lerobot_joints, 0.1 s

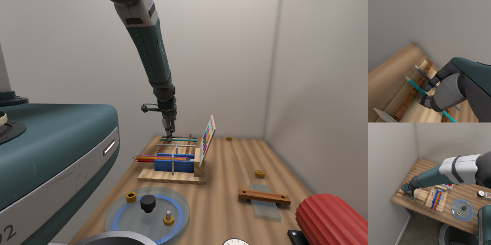R joints -81 61 78 8 -8, 159 666 914, 7 -8 -99, 5 100 -7, 4, tips 15 33 124, 16 61 126, 6 44 74. Torso joints 761. Base. Camera 256 -100 1184, -4 97 -25, 100 5 0
{"j1.pos": -80.6, "j2.pos": 61.3, "j3.pos": 78.0, "j4.pos": 7.7, "j5.pos": -7.8, "grip.pos": 4, "thumb_x.pos": 15.1, "thumb_y.pos": 33.3, "thumb_z.pos": 124.4, "index_x.pos": 15.9, "index_y.pos": 60.7, "index_z.pos": 125.9, "middle_x.pos": 6.0, "middle_y.pos": 44.1, "middle_z.pos": 73.7, "t1.pos": 761.4, "forward.pos": 0.0, "left.pos": 0.0, "turn_left.pos": 0.0}

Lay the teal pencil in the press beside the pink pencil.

{"j1.pos": -80.7, "j2.pos": 61.7, "j3.pos": 78.0, "j4.pos": 7.2, "j5.pos": -7.7, "grip.pos": 4, "thumb_x.pos": 15.1, "thumb_y.pos": 33.4, "thumb_z.pos": 124.3, "index_x.pos": 15.9, "index_y.pos": 60.8, "index_z.pos": 126.0, "middle_x.pos": 5.9, "middle_y.pos": 44.1, "middle_z.pos": 73.8, "t1.pos": 761.4, "forward.pos": -0.1, "left.pos": 0.0, "turn_left.pos": 0.0}
